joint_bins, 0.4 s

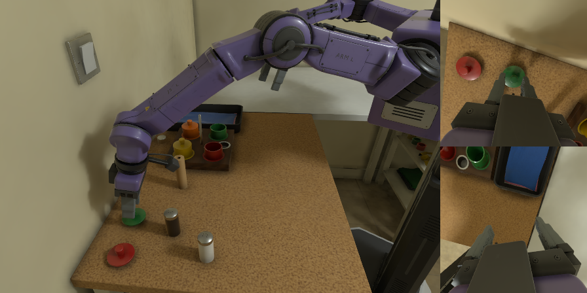R joints 103 19 82 96 -61 -80 43, 494 58 163, 17 26 -95, 84 -55 0, 92. L joints 122 41 -26 58 20 -51 2, 491 695 47, 17 13 -98, 64 -77 0, 36. Torso joints 727. Base. Camera 8 932 532, 54 -64 -55, -78 -63 -3

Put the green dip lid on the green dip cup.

128 128 128 128 128 128 128 249 121 129 132 127 128 133 126 97 128 128 128 128
